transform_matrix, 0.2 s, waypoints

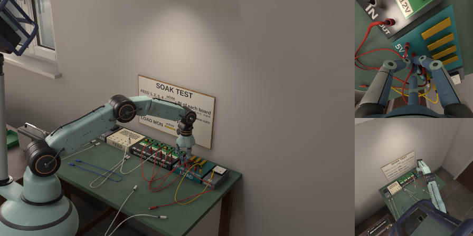R 600 -265 84, 1 -1 -100, 49 -87 1, 0, tips 0 -7 146, 6 2 146, -9 4 147. Base. Camera -760 -1142 1131, 74 51 -45, 58 -81 3
matrix: 0.869 0.494 0.010 0.600 0.494 -0.869 -0.010 -0.265 0.004 0.014 -1.000 0.084; gripper: 0.000; thumb: 0.000 -0.007 0.146; index: 0.006 0.002 0.146; middle: -0.009 0.004 0.147
base: 0.000 0.000 0.000

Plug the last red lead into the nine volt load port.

matrix: 0.869 0.494 0.004 0.600 0.494 -0.869 -0.007 -0.265 0.000 0.008 -1.000 0.082; thumb: 0.000 -0.001 0.143; index: 0.008 0.008 0.145; middle: 0.004 0.001 0.140
